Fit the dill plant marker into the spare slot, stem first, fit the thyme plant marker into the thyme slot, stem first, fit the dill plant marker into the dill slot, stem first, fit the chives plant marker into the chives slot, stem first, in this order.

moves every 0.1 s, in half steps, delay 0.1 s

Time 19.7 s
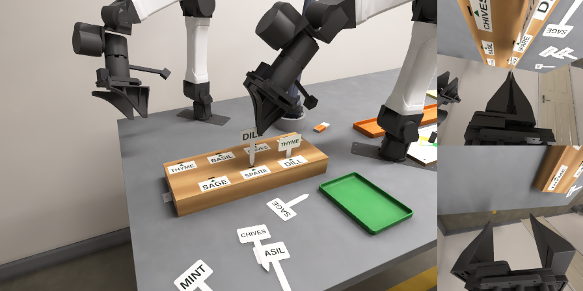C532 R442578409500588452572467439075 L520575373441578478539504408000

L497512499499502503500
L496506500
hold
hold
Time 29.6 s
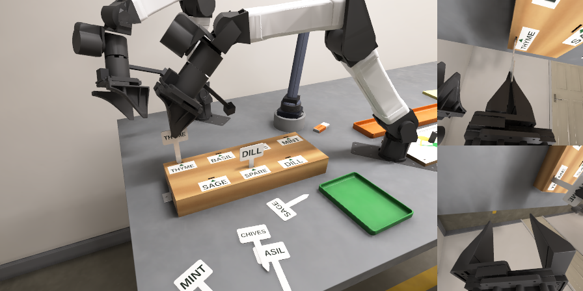C532 R442578409500588452572467439075 L472576379438575478536503407000

L488520496
L488530496
L487528499500498506500
L491526499
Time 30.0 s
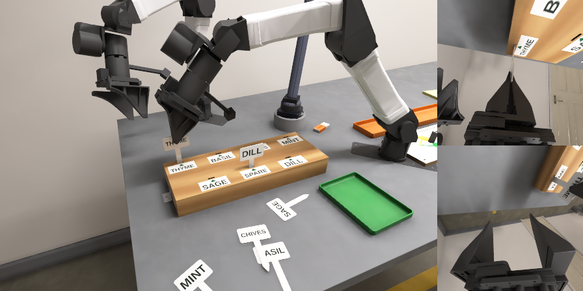C532 R442578409500588452572467439075 L472581379439576478537503407000

L494520500502498506500
L494514500
L494506500
L494504502
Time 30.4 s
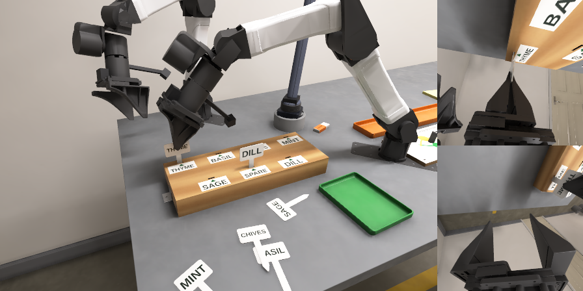C532 R442578409500588452572467439075 L472585378438576478537503407001

hold
L494502502501500502500
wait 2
L496502502501498502510
L496500502501498502522
L503498503502498499500
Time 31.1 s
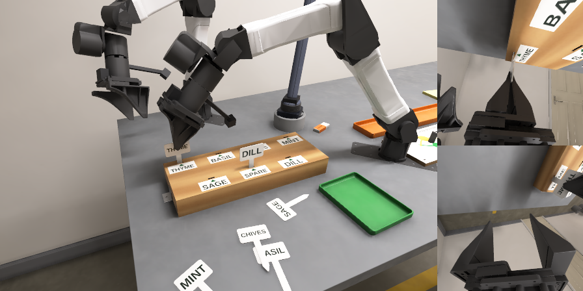C532 R442578409500588452572467439075 L472585379438575478537503407001

L513492505501498497504
L532480510502498495500
L556464516502500490500
L580448516504500488500
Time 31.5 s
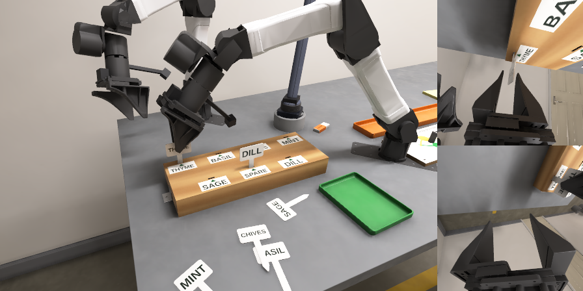C532 R443578409500588452572467439075 L473584379438575478537504407026

L596442512506502484504
L614444502509502479500
L625450493512502476500
L637464486513502473500
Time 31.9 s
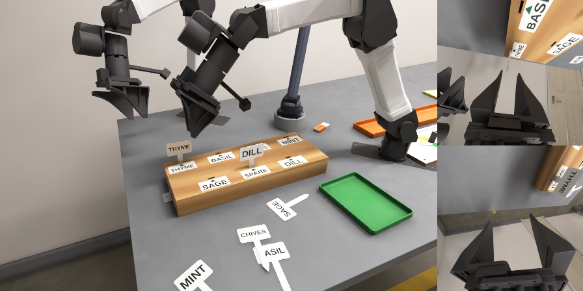C532 R442578409500588452572467439075 L483575380441578479537503407030

L643480479512502471500
L646506480511502469500
L640524483512502471500
L620532487509502475500
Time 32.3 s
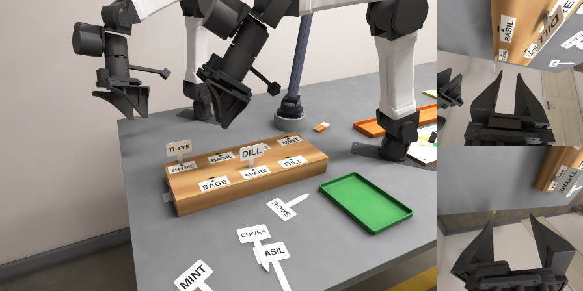C532 R442578409500588452572467439075 L502569376449584482538504408030

L592530492507502480500
L555520497
L528510499504504494500
hold
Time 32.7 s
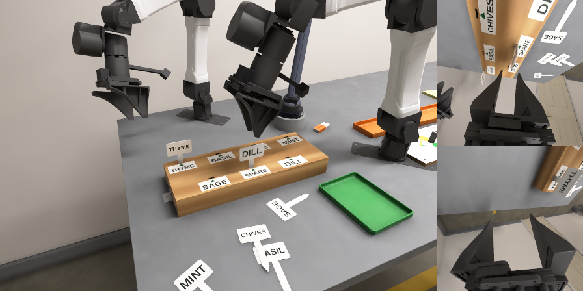C532 R443578409500588452572467439075 L518574374459590485540503408030

hold
hold
L491512499501502502500
L482524492500504504495
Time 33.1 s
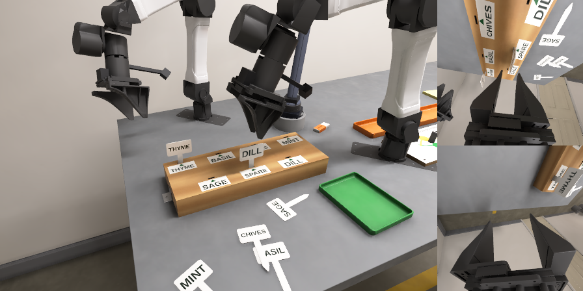C532 R443578409500588452572467439075 L519575374460591486539503408030

L478540488
L477550486500504504496
L480548489501502502500
L484542492
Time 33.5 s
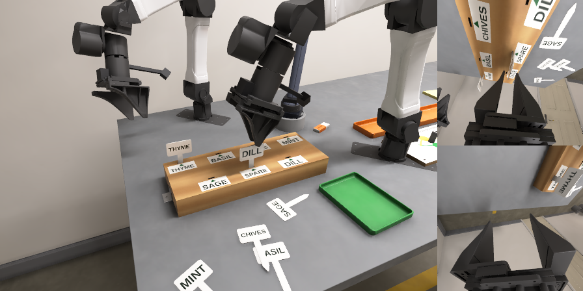C532 R442578409500588452572467439075 L518581373461591487539503408022

L487528495501502502500
hold
L490506498
L491502499499502503495
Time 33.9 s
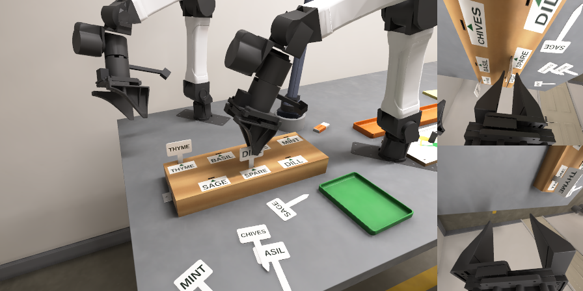C532 R442578409500588452572467439075 L517585372461591487539504408022

hold
hold
hold
L497502499500502500496
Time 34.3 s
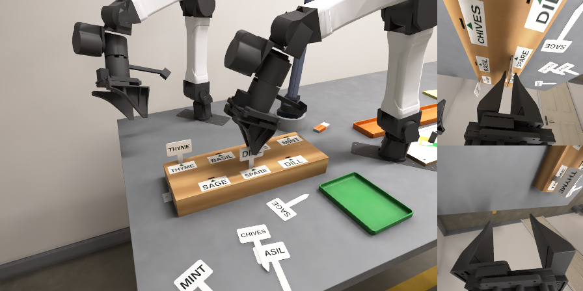C532 R442578409500588452572467439075 L516585372461591487538504408017

hold
L497502499500502500487
hold
hold
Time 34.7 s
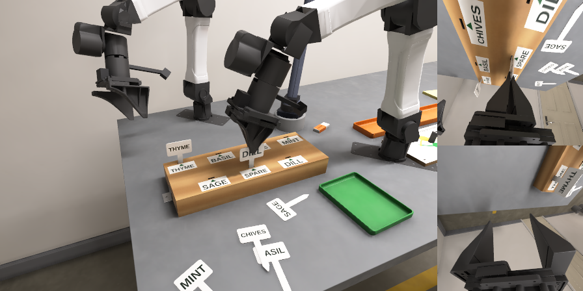C532 R442578409500588452572467439075 L516585372461591487538504408001

hold
L508490503501502497500
L518476506502502495500
L519460505
L518446506
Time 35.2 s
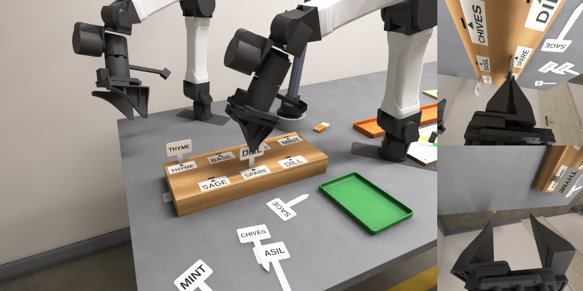C532 R442578409500588452572467439075 L516583372461591487538504408000

L515440505
L516440506
L525438509500500496500
L541438515501500497500
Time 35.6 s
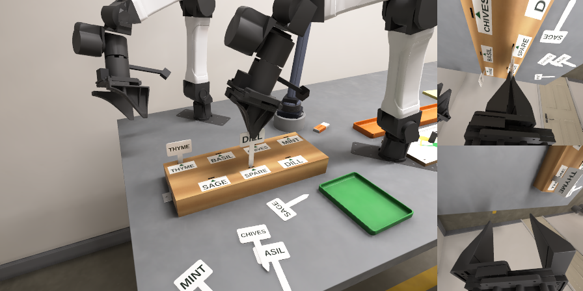C532 R443578409500588452572467439075 L516574372460591487538504408000

L569446525500500500500
L593462537499498503500
L606492542500498500500
L603518539500498496500
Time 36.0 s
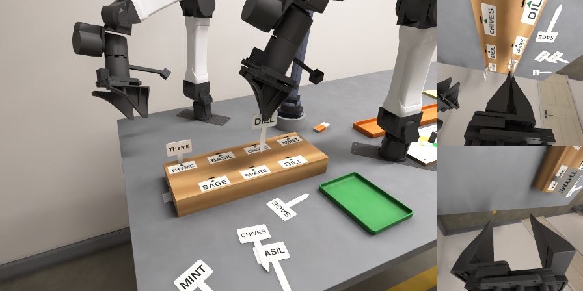C532 R442578409500588452572467439075 L523566375458590487537504407000

L578530526
L549530514
L523522503500498500500
L506514500
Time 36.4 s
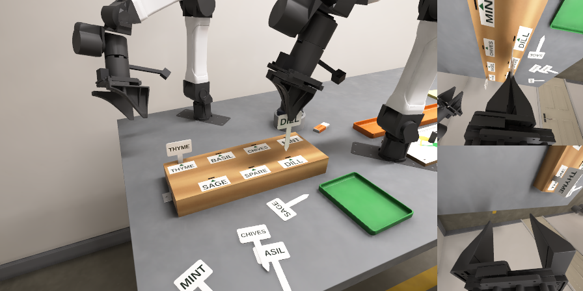C532 R443578409500588452572467439075 L539570380461591488537504407000

L497508497
hold
hold
hold
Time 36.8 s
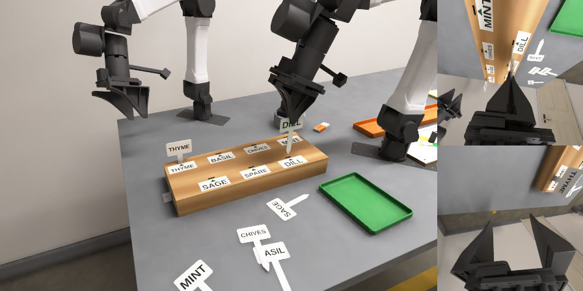C532 R443578409500588452572467439075 L539572380461591488537504407000

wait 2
L496502500
L496504502499498503500
L496508502
L496512500
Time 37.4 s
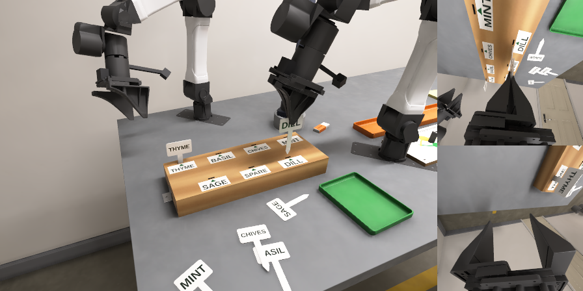C532 R443578409500588452572467439075 L539572380461591488537504407000

L496514500
L497514497
L497512497
L497508497
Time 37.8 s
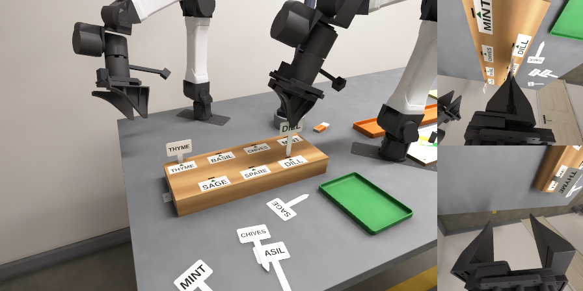C532 R443578409500588452572467439075 L540575381462592488537504407000

hold
L497502497
hold
hold
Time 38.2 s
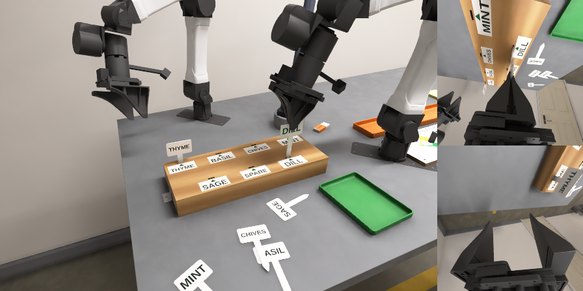C532 R442578409500588452572467439075 L540576381461591488537504407000

L488506498
L483516496497498503500
L483530496
L488542496499498503500
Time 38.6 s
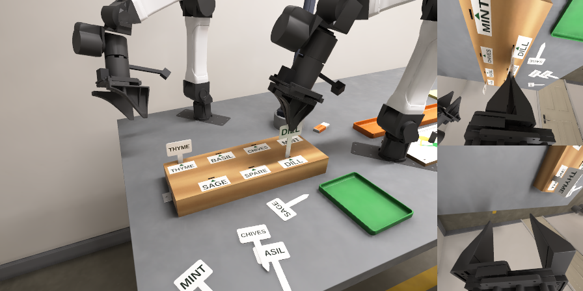C532 R443578409500588452572467439075 L539577381461591488537504407000

L490542496
L494538496499498503500
L495530498
L495524498
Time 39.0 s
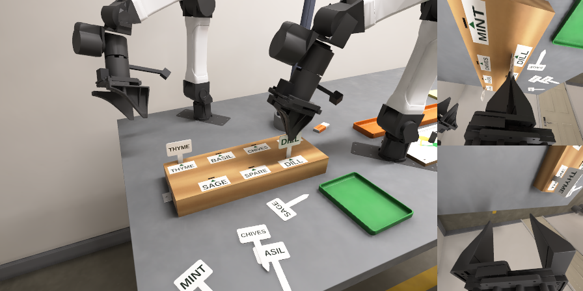C532 R442578409500588452572467439075 L540584381462592488537503407000

L495516498499498503500
L495510498
hold
hold
L499506498499498498510
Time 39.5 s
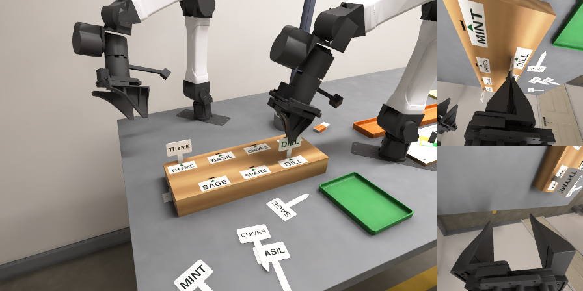C532 R443578409500588452572467439075 L540585381462592488537503407000

L506502500501498497522
L516496502501498493500
L524484505501500493504
L527464508501502493500
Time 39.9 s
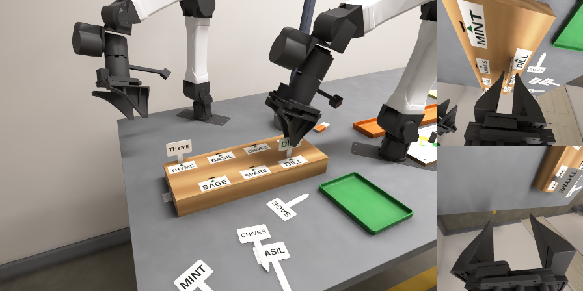C532 R442578409500588452572467439075 L540585381463592488537503407026

L522448506501506497504
L510440494500512500500
L496442474500516500507
L474454444500518500500
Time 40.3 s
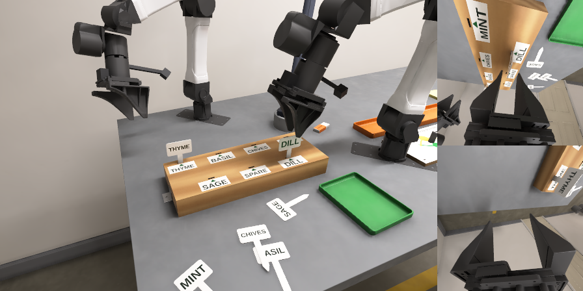C532 R442578409500588452572467439075 L541578380461591488536503407037

L452470412497518499506
L436486388496520502500
L425500377495520504500
L423526378496520506500
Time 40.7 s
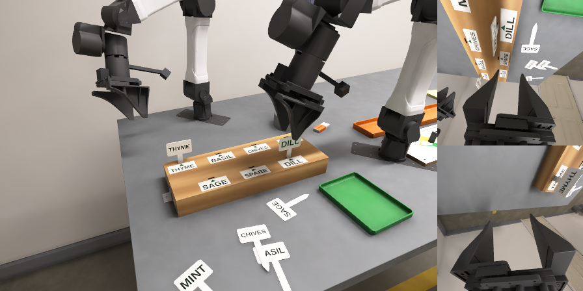C532 R443578409500588452572467439075 L535573369460591489533503406043

L424552385496520506500
L428580396495520504500
L436596403497520503500
L442602407497518503500
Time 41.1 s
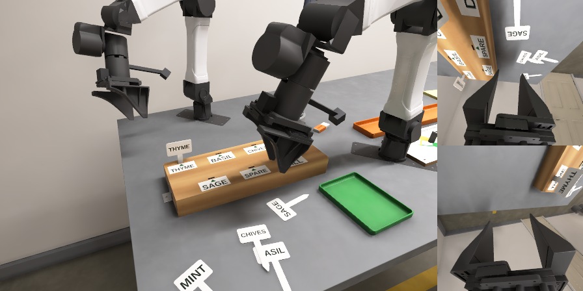C532 R443578409500588452572467439075 L524581349460591490527502404043

L449598413499514503500
L457580427
L465558447497508503500
L475534467
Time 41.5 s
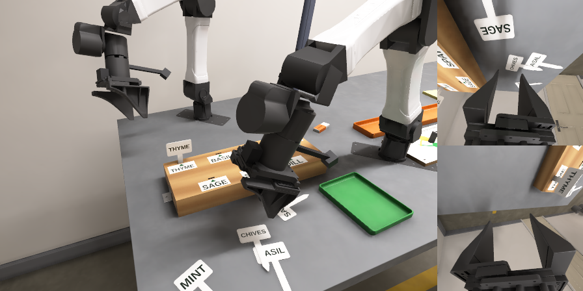C532 R443578409500588452572467439075 L519596337462592493523502403043

hold
hold
hold
L495500498501504502500
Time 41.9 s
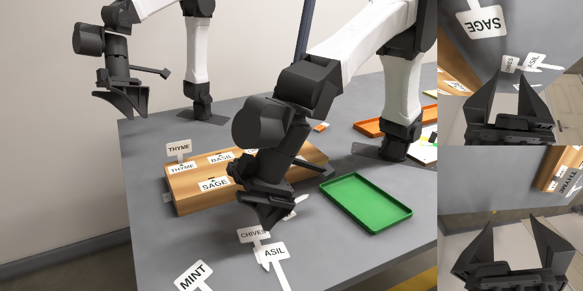C532 R442578409500588452572467439075 L517599335461592492522501402043

hold
L496502500
hold
L496504502501502502500
L494510502
